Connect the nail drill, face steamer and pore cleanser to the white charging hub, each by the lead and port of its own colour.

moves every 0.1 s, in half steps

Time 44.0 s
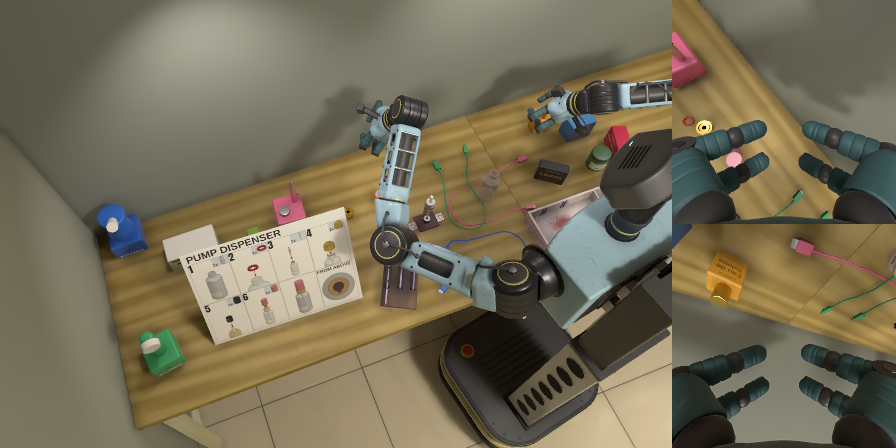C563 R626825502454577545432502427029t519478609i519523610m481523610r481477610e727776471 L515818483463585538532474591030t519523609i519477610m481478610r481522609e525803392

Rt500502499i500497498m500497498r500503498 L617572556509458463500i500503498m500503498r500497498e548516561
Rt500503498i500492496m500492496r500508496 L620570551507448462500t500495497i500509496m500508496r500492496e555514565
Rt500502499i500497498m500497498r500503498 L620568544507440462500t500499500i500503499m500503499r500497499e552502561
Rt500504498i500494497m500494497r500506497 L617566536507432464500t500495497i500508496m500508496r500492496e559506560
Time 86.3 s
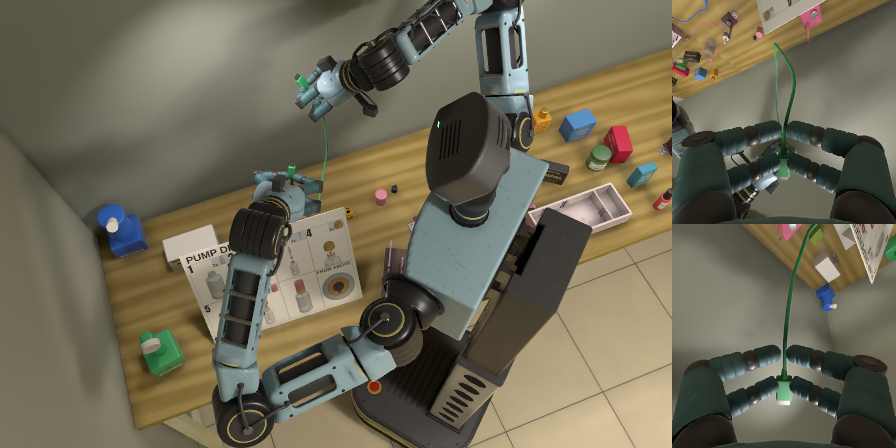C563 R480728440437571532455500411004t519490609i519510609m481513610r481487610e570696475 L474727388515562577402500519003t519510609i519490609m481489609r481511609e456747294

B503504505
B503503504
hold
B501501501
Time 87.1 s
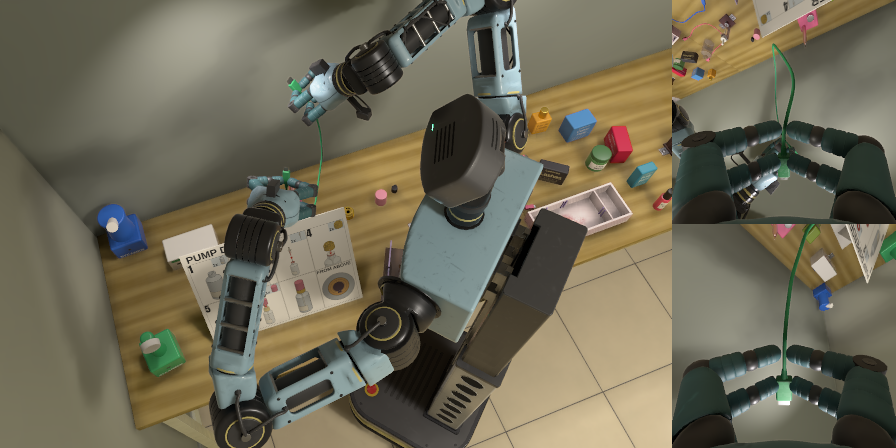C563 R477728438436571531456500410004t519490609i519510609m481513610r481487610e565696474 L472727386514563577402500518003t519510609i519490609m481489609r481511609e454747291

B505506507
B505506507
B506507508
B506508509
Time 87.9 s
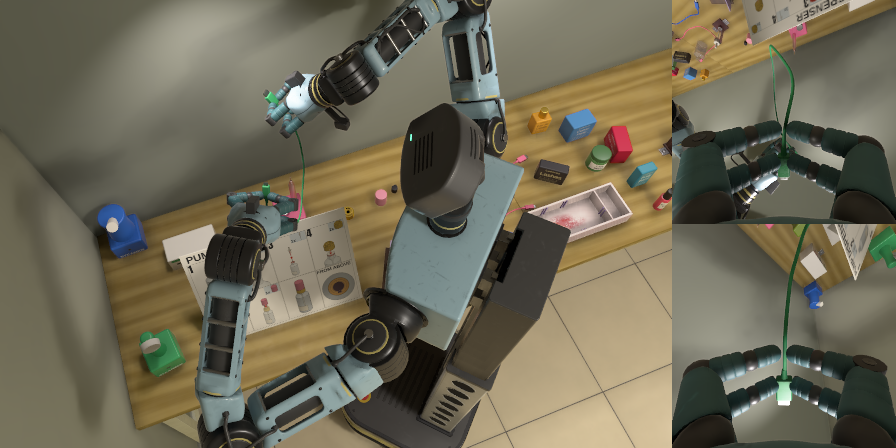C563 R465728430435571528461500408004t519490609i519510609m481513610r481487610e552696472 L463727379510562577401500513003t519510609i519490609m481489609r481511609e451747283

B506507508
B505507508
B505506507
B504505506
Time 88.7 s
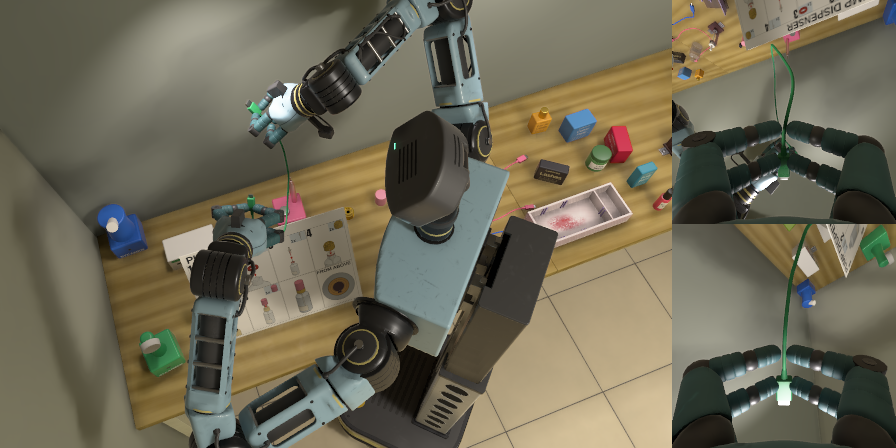C563 R458728425434571526464500407004t519490609i519510609m481513610r481487610e544696469 L458727373508562578400500509003t519510609i519490609m481489609r481511609e449747277

B501501501
B502502503
B503504505
B504505506
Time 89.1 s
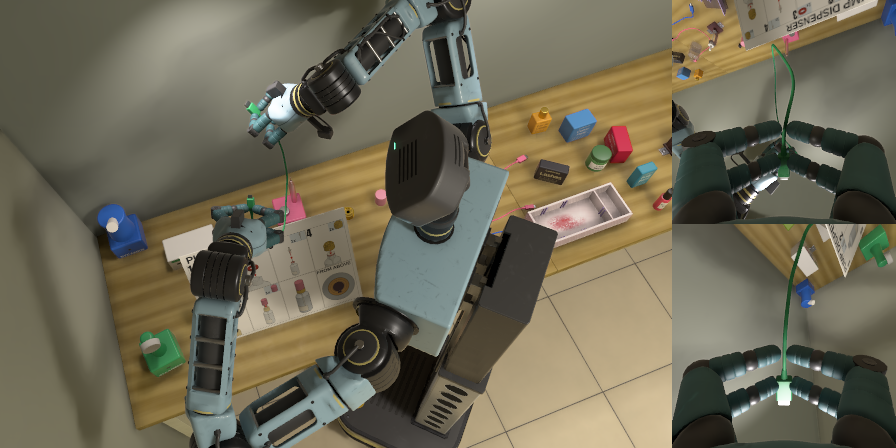C563 R457728425434571525465500406004t519490609i519510609m481513610r481487610e542696469 L457727373507563578400500509003t519510609i519490609m481489609r481511609e448747276

B505506507
B506507508
B506508509
B507508509
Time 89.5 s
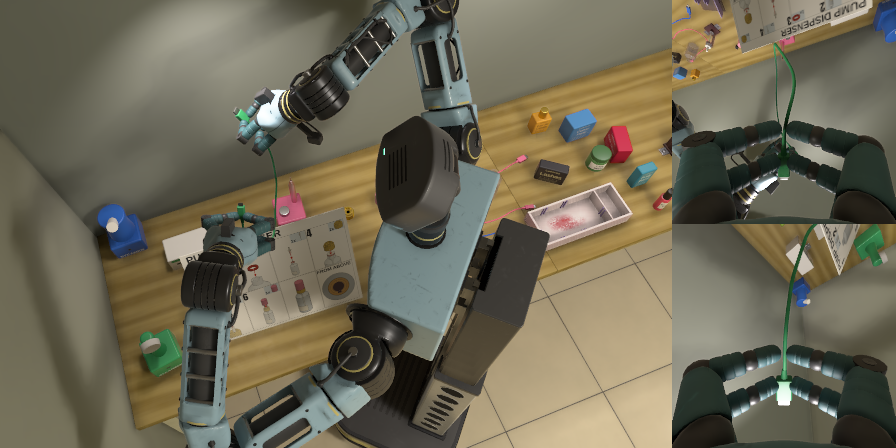C563 R452728421433571523467500406004t519490609i519510609m481513610r481487610e537696467 L453727369505562578400500506003t519510609i519490609m481489609r481511609e447747272

B507508509
B507508510
B506508510
B506508509
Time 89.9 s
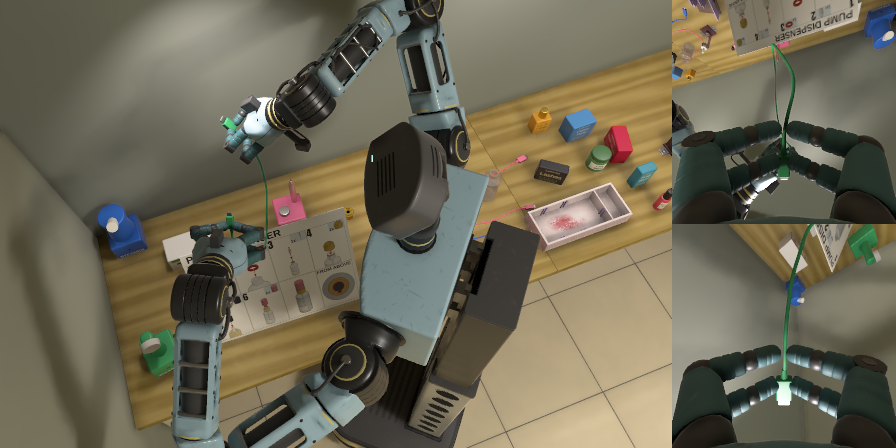C563 R446728416433571522469500405004t519490609i519510609m481513610r481487610e530696465 L449727364503562578400500504003t519510609i519490609m481489609r481511609e445747268

B506507508
B505506507
B504505506
B503505505
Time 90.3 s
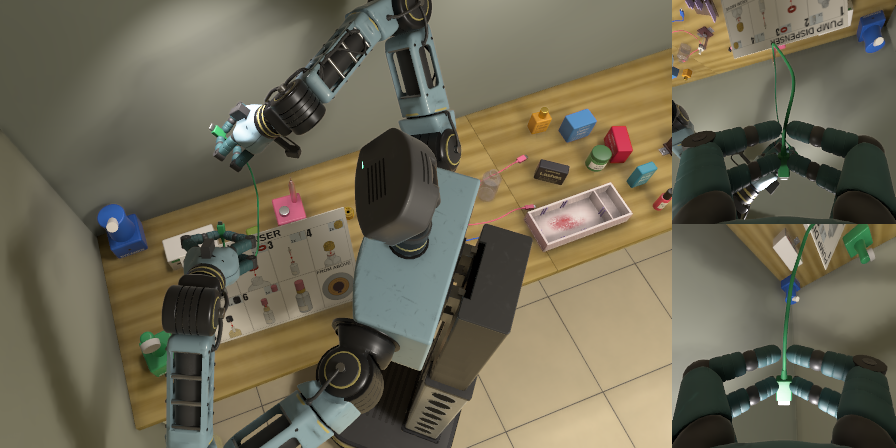C563 R442728412432571520471500404004t519490609i519510609m481513610r481487610e524696463 L446727361501562578400500502003t519510609i519490609m481489609r481511609e444747264

B503503504
hold
hold
B500501501
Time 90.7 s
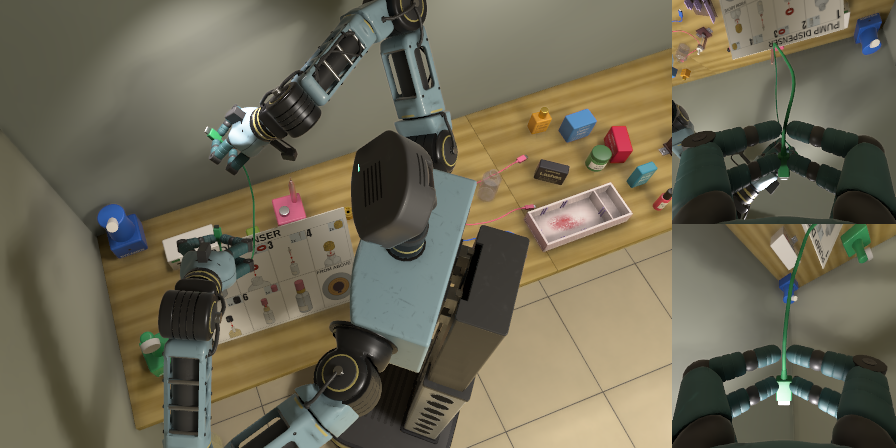C563 R441728411432571520472500404004t519490609i519510609m481513610r481487610e523696462 L445727359501562578400500501003t519510609i519490609m481489609r481511609e444747263

B501502502
B502503503
B503504504
B504505505
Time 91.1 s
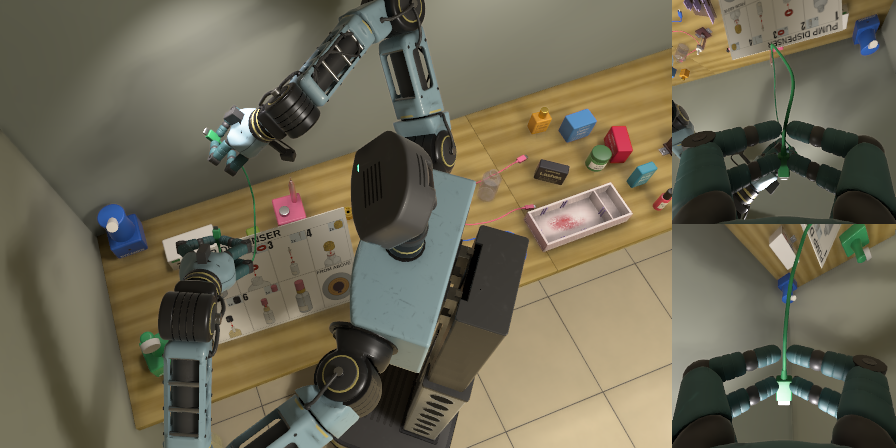C563 R440728410432571519473500404004t519490609i519510609m481513610r481487610e521696461 L444727358500562578400500500003t519510609i519490609m481489609r481511609e444747261

B505506507
B506507508
B506508509
B507508509
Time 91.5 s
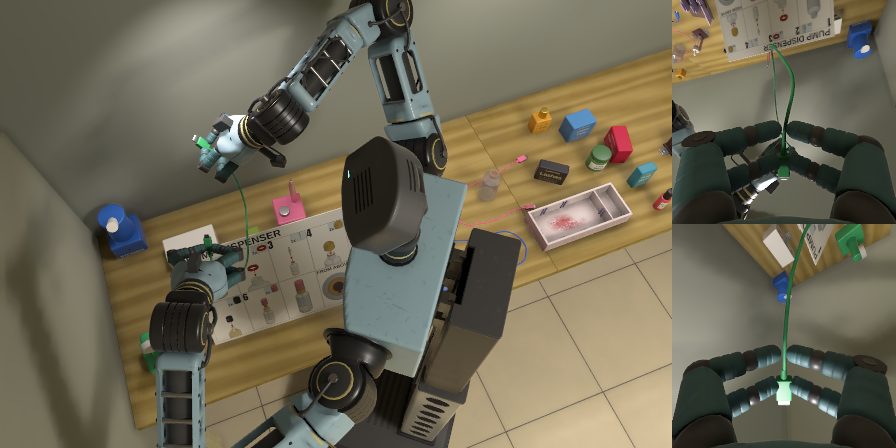C563 R435728406431571518475500403004t519490609i519510609m481513610r481487610e515696459 L441727354498563578400500498003t519510609i519490609m481489609r481511609e443747257

B507509510
B508510512
B509511513
B509511513
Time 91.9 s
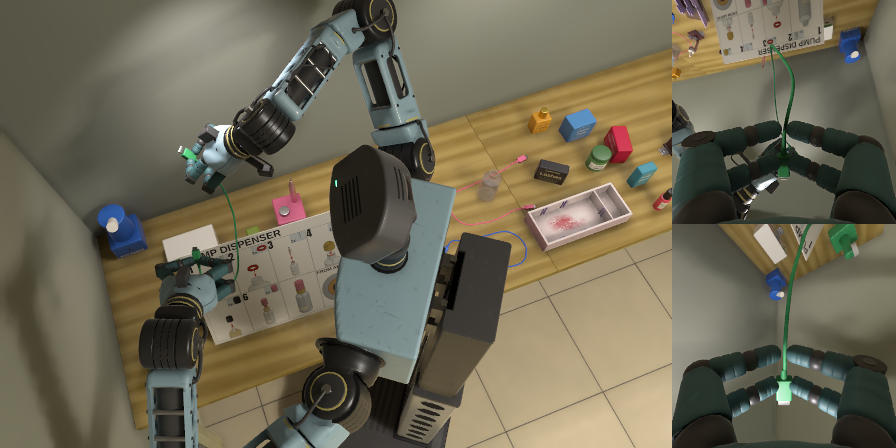C563 R430728400431571516478500402004t519490609i519510609m481513610r481487610e507696456 L437727349496563578400500495003t519510609i519490609m481489609r481511609e441747252

B509512513
B510512514
B511513515
B511513515
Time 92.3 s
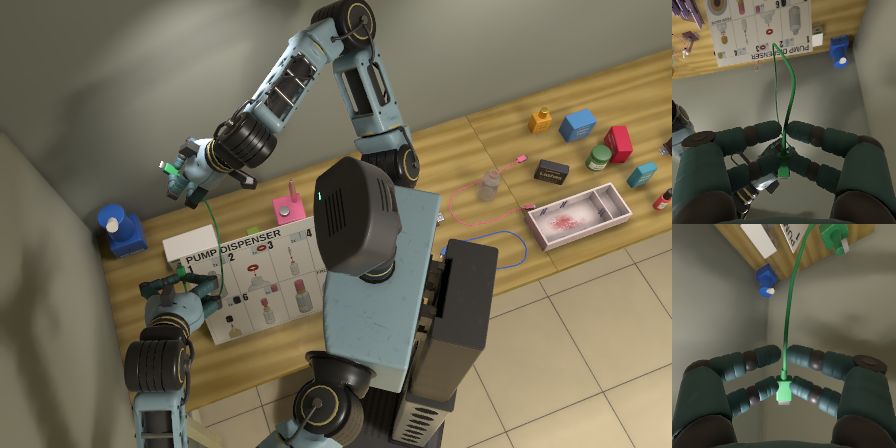C563 R422728391430571512482500402004t519490609i519510609m481513610r481487610e497696451 L431727340493562578400500490003t519510609i519490609m481489609r481511609e440747245

B511514516
B511514516
B511514516
B511514516
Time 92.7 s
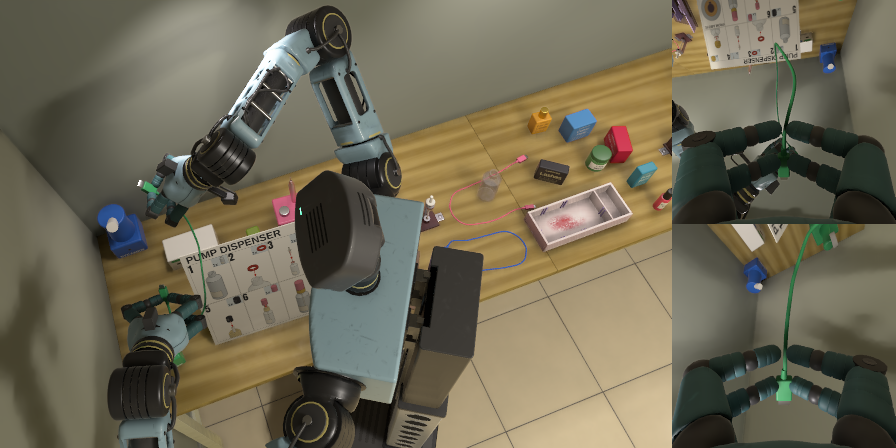C563 R414728383430571510486500401004t519490609i519510609m481513610r481487610e487696445 L426727333489562577401500486003t519510609i519490609m481489609r481511609e439747236

B511514516
B511514516
B511514516
B511514516
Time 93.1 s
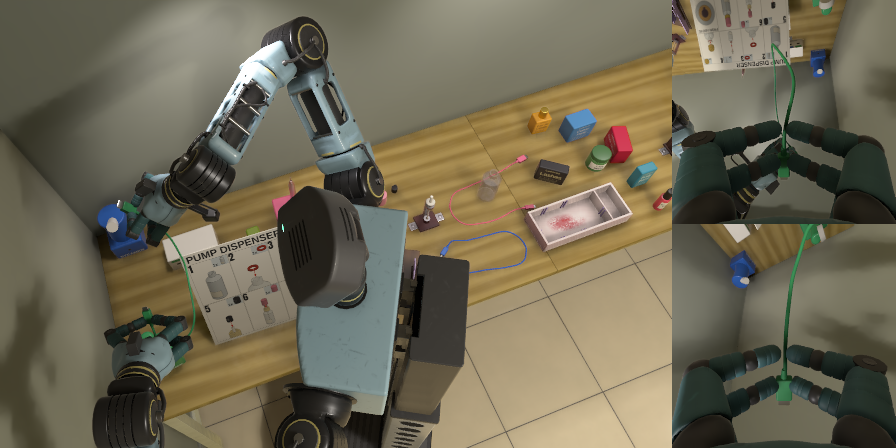C563 R407728374430571506491500400004t519490609i519510609m481513610r481487610e476696439 L421727324486562577402500482003t519510609i519490609m481489609r481511609e438747228

B511513516
B511513515
B510513515
B510512514
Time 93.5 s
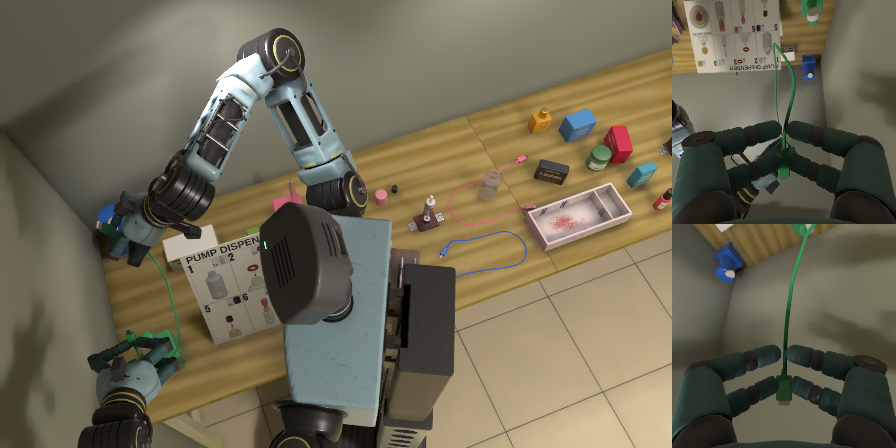C563 R399728363429571503496500400004t519490609i519510609m481513610r481487610e466696432 L415727314482562576403500477003t519510609i519490609m481489609r481511609e438747220

B509511513
B509511512
Lm500522478 B508511512
B508510511
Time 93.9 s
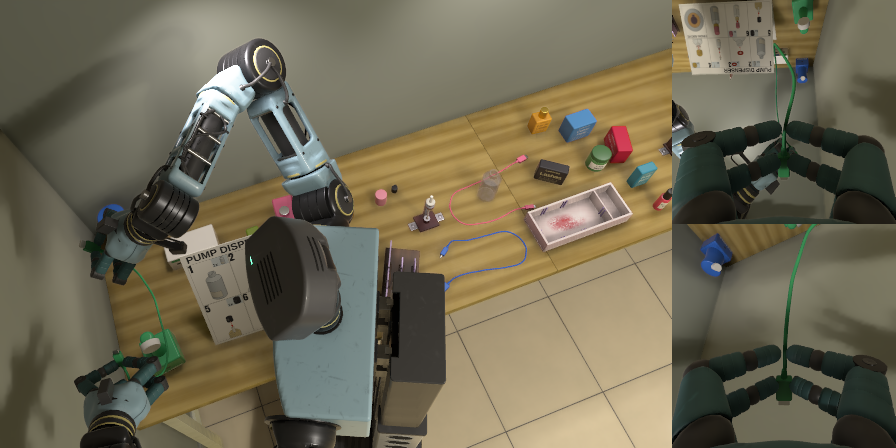C563 R394728355429571500500500400004t519490609i519510609m481513610r481487610e458696426 L412727306479562575404500473003t519510609i519490609m481489609r481511609e438747213

B507508510
B506507509
B506507509
B505507507
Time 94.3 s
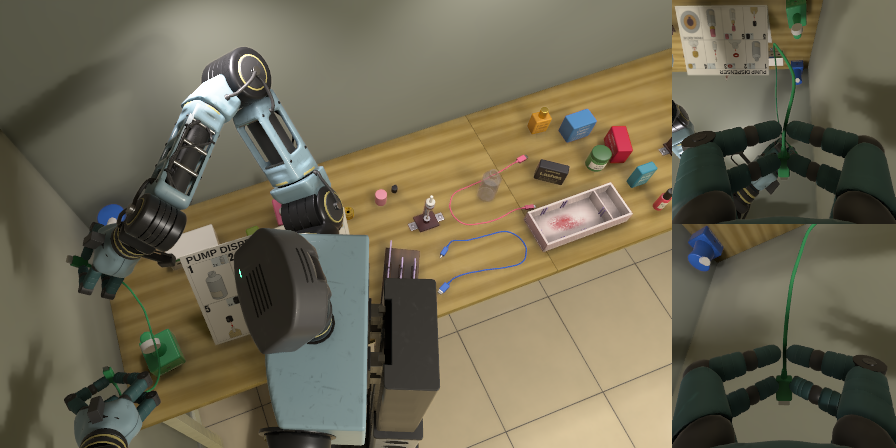C563 R390728348429571498503500400004t519490609i519510609m481513610r481487610e452696422 L409727300477562575404500470003t519510609i519490609m481489609r481511609e438747208

B504505506
B503504505
B503503504
B502502502
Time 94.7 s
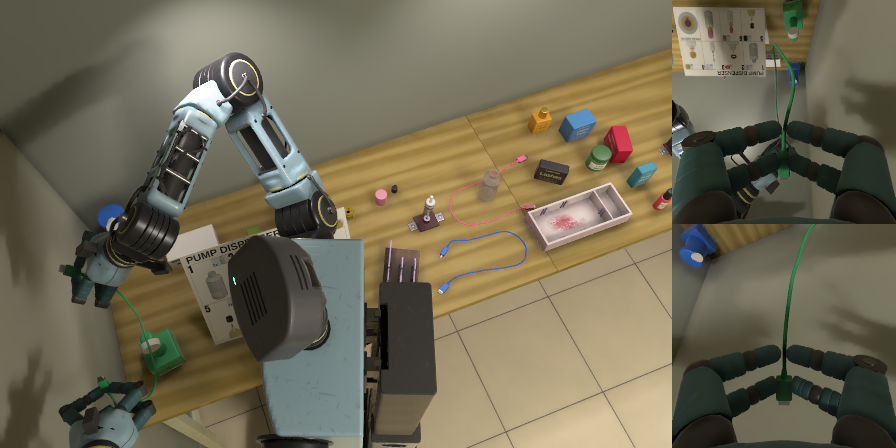C563 R388728345429571497504500400004t519490609i519510609m481513610r481487610e449696420 L408727297476562574405500469003t519510609i519490609m481489609r481511609e438747206

hold
hold
hold
hold
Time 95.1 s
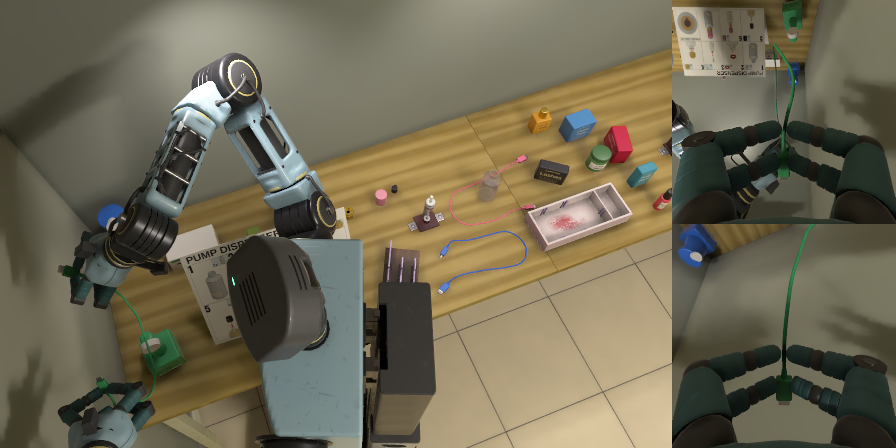C563 R388728345429571497504500400004t519490609i519510609m481513610r481487610e449696419 L408727297476562574405500469003t519510609i519490609m481489609r481511609e438747205

hold
hold
R502508505499504497500 L500510506
R502520512497508497500 L497524516500502500500
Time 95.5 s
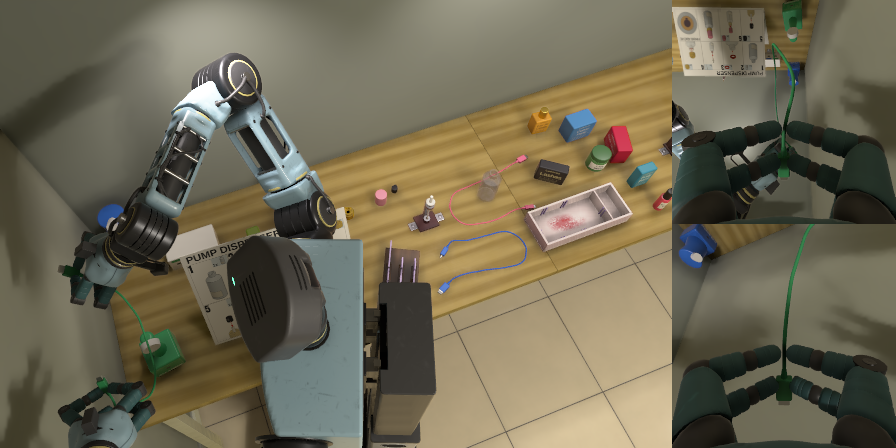C563 R388728345429571497504500400004t519490609i519510609m481513610r481487610e449696419 L408727297476562574405500469003t519510609i519490609m481489609r481511609e438747205

R499544523493516491500 L490550533500504500500
R495568533490522487500 L483574549500506500500
R491594546486532481500 L477596564500506500500
R488614554483538478500e483532521 L474612572500508500500
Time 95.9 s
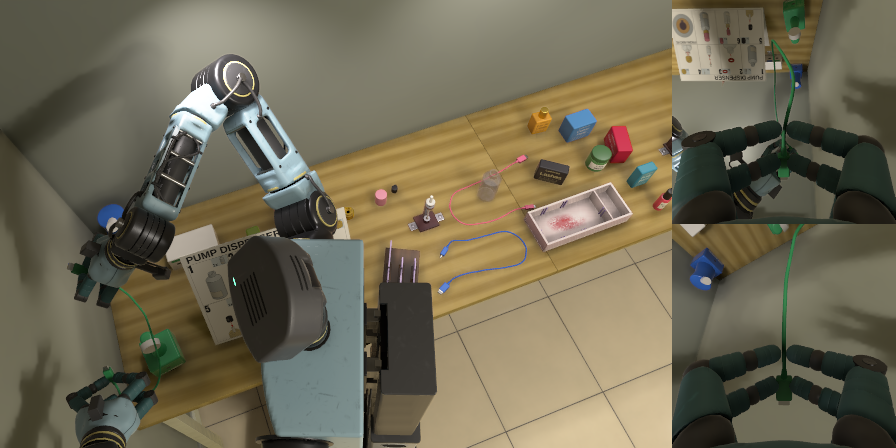C563 R387739350435576502490494401004t519490609i519510609m481513610r481487610e447699421 L405739305478562575404500472003t519510609i519490609m481489609r481511609e437751207

R488626560481544473500e480536522 L474622578500508500500
R489630563481546473500e480542522 L474626578499508502500
R491632561481546473500e477548523 L475626580499508502500
R491632563481546473500e479552524 L474626578499508502500
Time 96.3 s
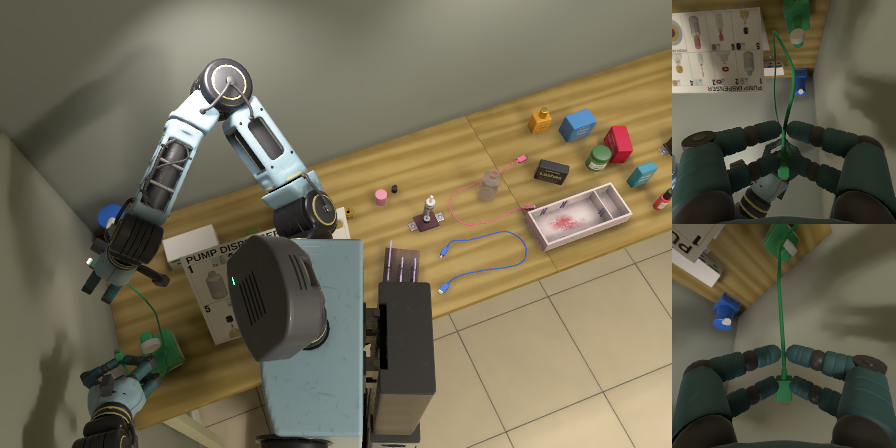C563 R384760360448585508465488407004t519490609i519510609m481513610r481487610e444705425 L400759317482563576403501476003t519510609i519490609m481489609r481511609e433760212

R489634563481546473500e479552524 L473626580499508502500
R489634563481546473500e480554522 L473628580499508502500r500478476
R489634563481546473500e482556523 L471628579500508500500
R489632563481546473500e483558521 L472628577500506500500
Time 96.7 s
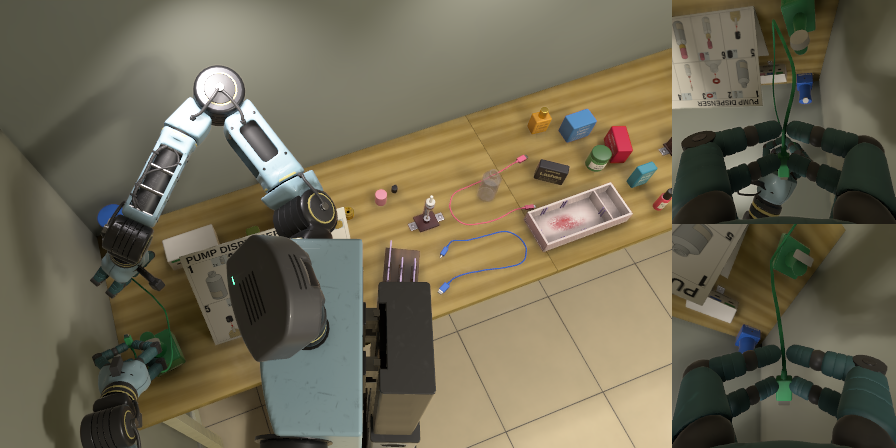C563 R382782370464593509441486420004t519490609i519510609m481513610r481487610e441714428 L395779329486563577402501481003t519510609i519490609m481489609r481511609e430770219

R489632563481544473500 L473620573500506500500
R489632563480544474500e486576522 L476610566501506503500
R489634563480544474500 L482586553
R491634563480546474500 L489562537
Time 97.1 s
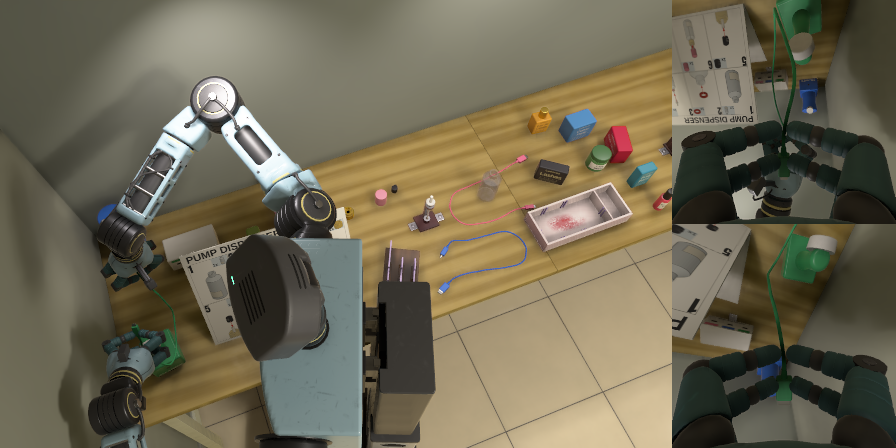C563 R380803379481598506422488439004t519490609i519510609m481513610r481487610e438725432 L391795340488562577401500485003t519510609i519490609m481489609r481511609e428778228

R491632563481546473500e485582509 L493536521
R489630563482546475500 L499516508500500500500
R489620556483542478500
R492604551486536481500
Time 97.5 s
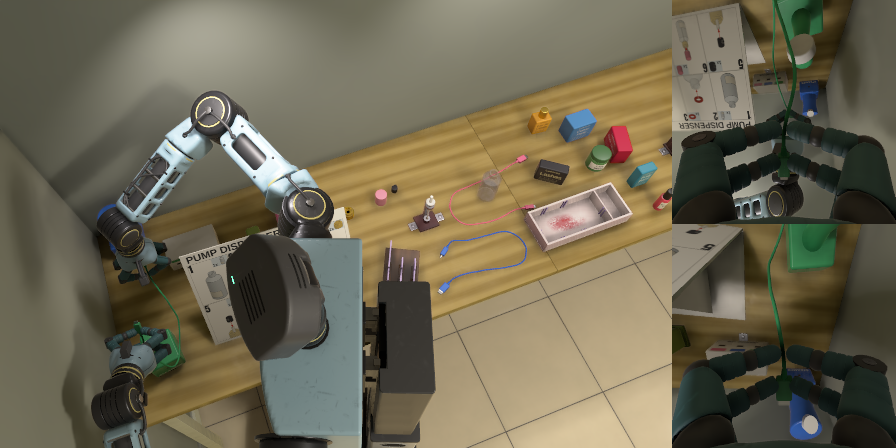C563 R379824389496600499408496460004t519490609i519510609m481513610r481487610e437737433 L390798342488562577401500485003t519510609i519490609m481489609r481511609e428780231

R495578537489526485500
R496554524491518490500
R499530513
R500512504498506499500
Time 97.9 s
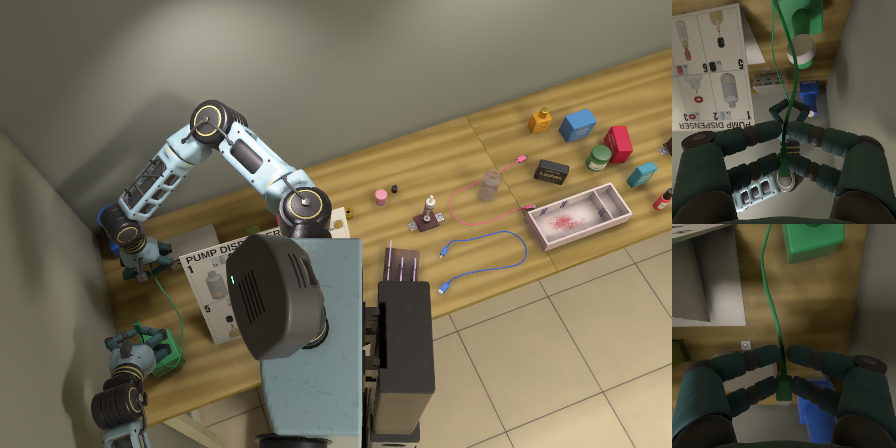C563 R378833393502600495405500470004t519490609i519510609m481513610r481487610e435742432 L390798342488562577401500485003t519510609i519490609m481489609r481511609e428780231

hold
hold
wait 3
R502498496 L502500496
hold
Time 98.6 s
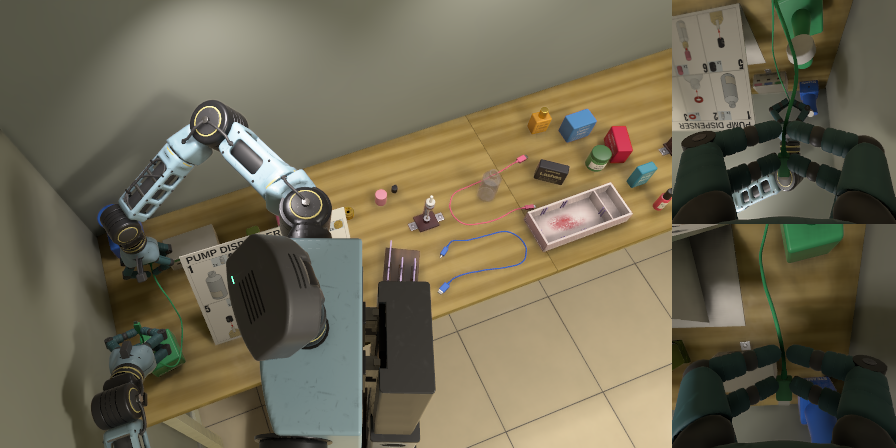C563 R378833393501600495404500471004t519490609i519510609m481513610r481487610e435743432 L390798342488562577401500485003t519510609i519490609m481489609r481511609e428780231

hold
R502498496
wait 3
R508508501498498499500 L503498497
R516518503
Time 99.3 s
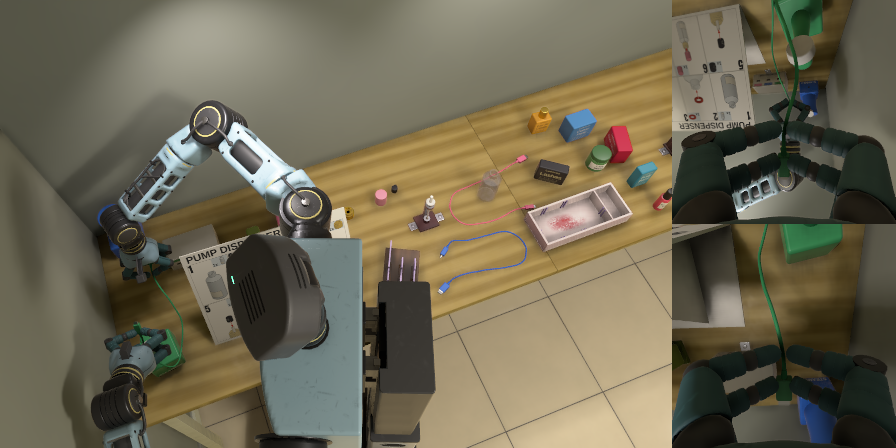C563 R378833393501600495404500470004t519490609i519510609m481513610r481487610e435743432 L390799341488562577401500485003t519510609i519490609m481489609r481511609e428780230

R532538507494496498500
R544554510493494497500
R551568513491492496500e513524510
R555574514491492496500e519532512
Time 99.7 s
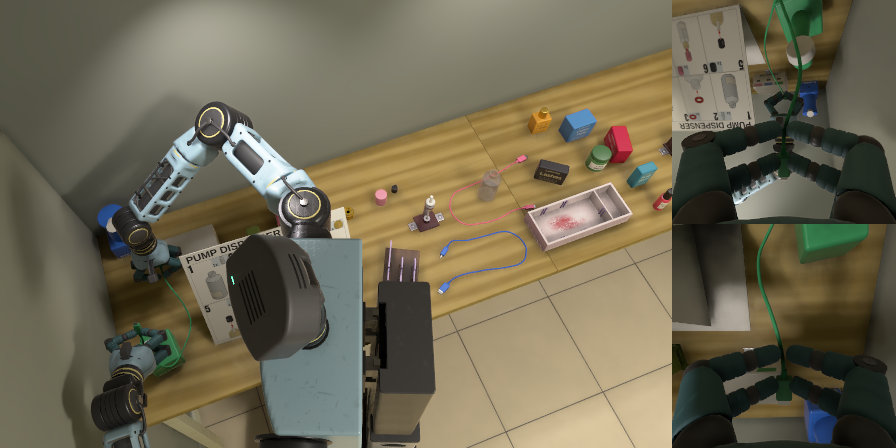C563 R382839394503600492405500468004t519490609i519510609m481513610r481487610e437746434 L390798341488562577401500485003t519510609i519490609m481489609r481511609e428780230

R549576512492494499500e516538509
R542574509494496500500e513542505
R530572502
R519568497
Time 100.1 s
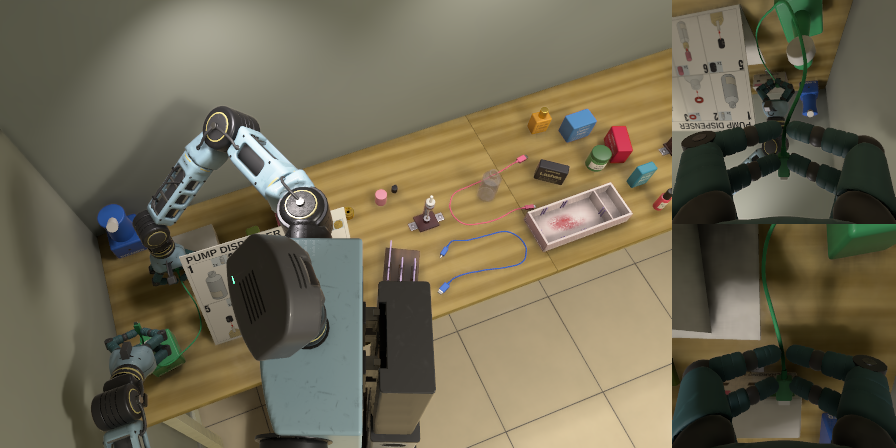C563 R390852396505599487406500465004t519490609i519510609m481513610r481487610e439752435 L390798341488562577401500485003t519510609i519490609m481489609r481511609e428780230

R509558493500498500500
R505546493
R505528493
hold
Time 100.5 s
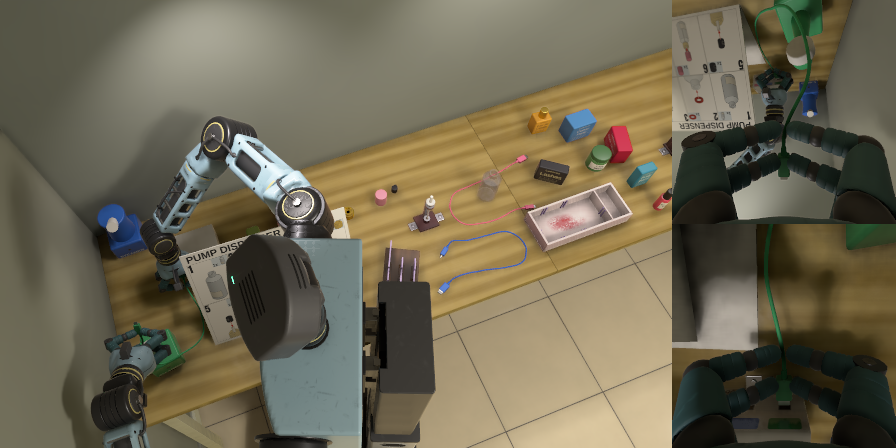C563 R391861395505599487407500464004t519490609i519510609m481513610r481487610e437756433 L390798341488562577401500485003t519510609i519490609m481489609r481511609e428780230

hold
hold
hold
hold
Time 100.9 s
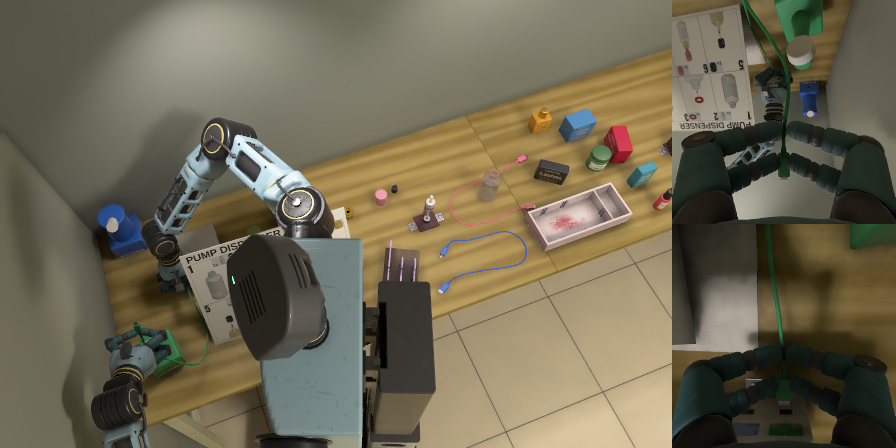C563 R391861395505599487407500464004t519490609i519510609m481513610r481487610e437756433 L390798341488562577401500485003t519510609i519490609m481489609r481511609e428780230

hold
hold
hold
hold
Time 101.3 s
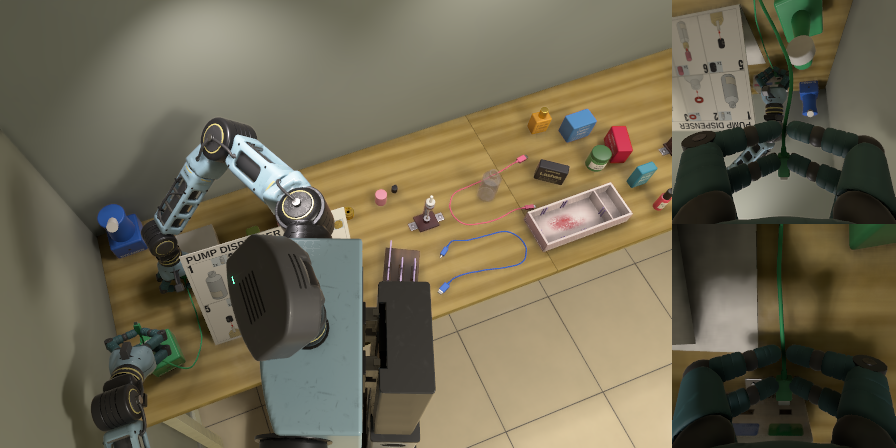C563 R391861395505599487407500464004t519490609i519510609m481513610r481487610e437756433 L390798341488562577401500485003t519510609i519490609m481489609r481511609e428780230

hold
hold
R499498502502500501500
R498500506504500502500
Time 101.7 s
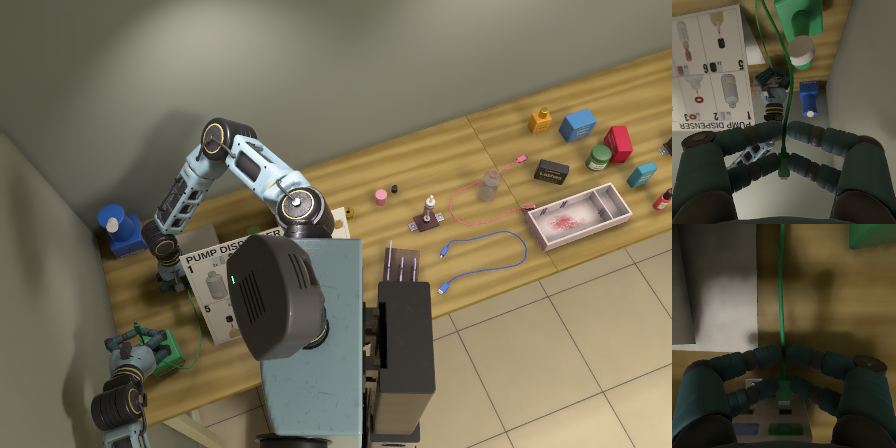C563 R391861395505599487407500464004t519490609i519510609m481513610r481487610e437756433 L390798341488562577401500485003t519510609i519490609m481489609r481511609e428780230

R494500508
R493500510506500502500 Lr500478477
hold
hold
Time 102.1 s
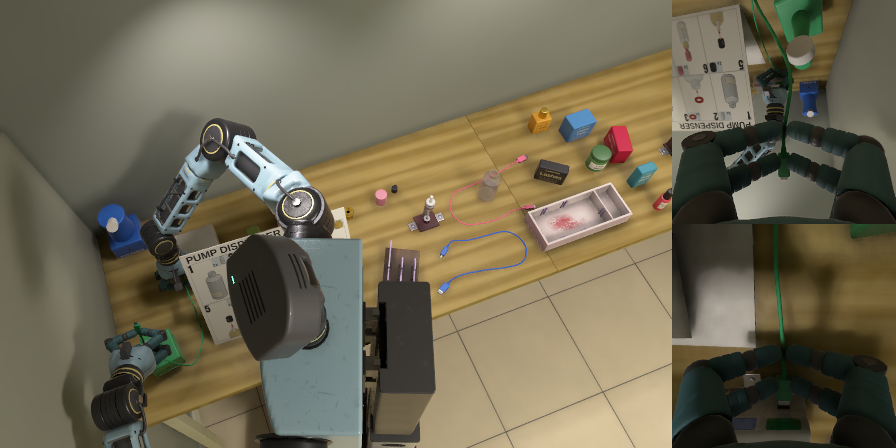C563 R390862397504599490407500464004t519490609i519510609m481513610r481487610e437756432 L390798341488562577401500485003t519510609i519490609m481489609r481511609e428780230

hold
hold
hold
R503498499
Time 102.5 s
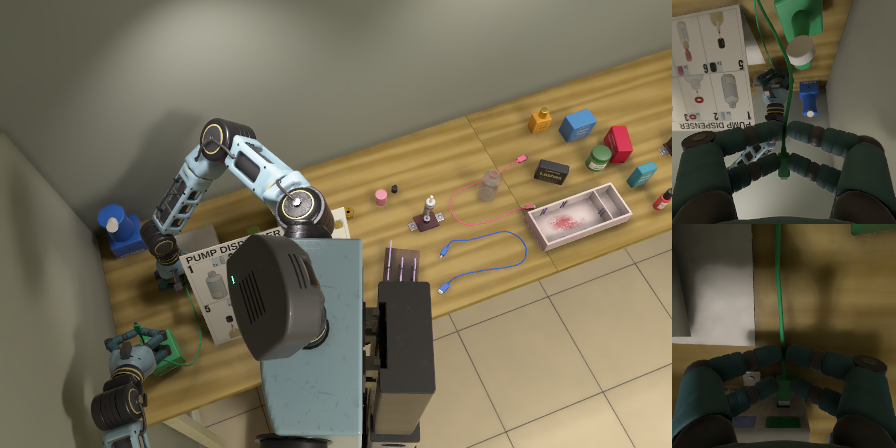C563 R390862397504599490407500464004t519490609i519510609m481513610r481487610e437756432 L390798341488562577401500485003t519510609i519490609m481489609r481511609e428780230

hold
hold
R504500502
R503502503
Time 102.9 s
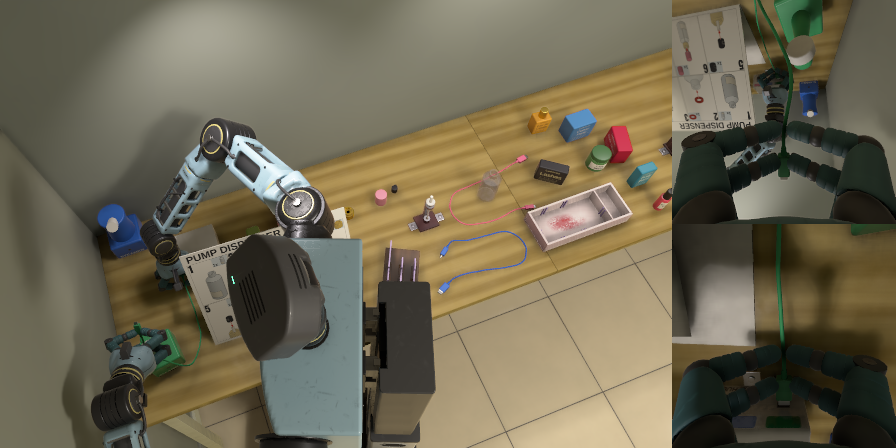C563 R390862397504599490407500464004t519490609i519510609m481513610r481487610e437756432 L390798341488562577401500485003t519510609i519490609m481489609r481511609e428780230

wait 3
Lm500522477
hold
R500498500
hold
